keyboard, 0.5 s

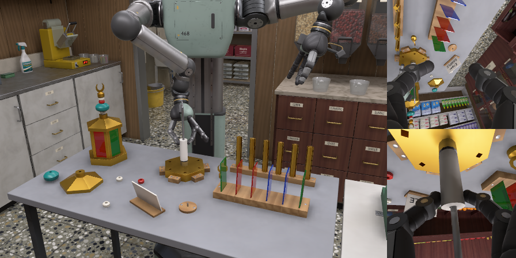R -50 518 1224, 4 84 -54, 100 -5 1, 23, tips 0 -20 145, 23 90 139, 0 20 146, -23 90 139. L 331 246 1059, -38 90 -22, -11 -28 -95, 44, tips 0 32 145, 23 -103 129, 0 -30 146, -23 -101 131. Base. Camera 1489, -1 36 93, 100 2 0

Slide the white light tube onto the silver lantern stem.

R> f7 x15 index 0 -2 1 ring 0 -2 1
